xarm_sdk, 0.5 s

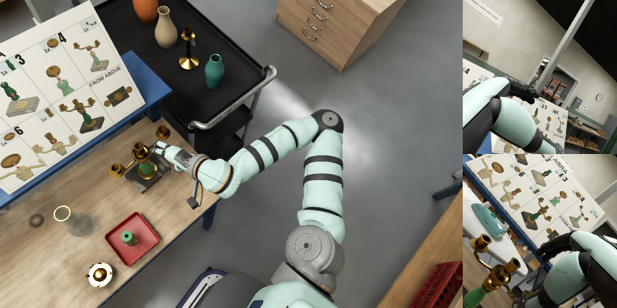R 458 -235 1162, 45 -1 -89, 89 1 45, 64, tips 12 1 105, 20 78 106, 6 77 105. L 432 228 1434, -3 -100 -6, -96 4 -27, 81, tips 13 10 103, 18 -89 104, 3 -89 105. Base. Camera 188 -22 1952, 17 -39 -91, -80 -59 11
right.set_servo_cartesian([458.4, -235.1, 1161.8, 153.1, 0.5, 90.2])
right.set_gripper_position(675)
right.move_thumb(12.2, 1.1, 104.6)
right.move_index(20.0, 78.0, 105.8)
right.move_middle(5.7, 77.4, 105.2)
left.set_servo_cartesian([432.0, 228.3, 1434.1, -103.1, -73.9, -168.9])
left.set_gripper_position(850)
left.move_thumb(12.7, 10.3, 103.3)
left.move_index(17.8, -89.0, 104.3)
left.move_middle(3.4, -89.5, 105.3)
base.move(0.0, 0.0, 0.0)

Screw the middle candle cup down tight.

finish()
